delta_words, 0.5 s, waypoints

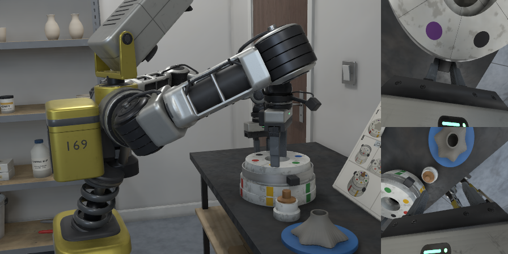R 202 283 1007, 0 100 0, -37 0 -93, 83. L 223 385 1361, 2 100 -6, -98 1 -17, 27. Base. Camera 464, -1 20 98, 100 4 0

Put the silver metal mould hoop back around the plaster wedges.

R right 0 L down 1 tipnear 1 close 13 B500500500
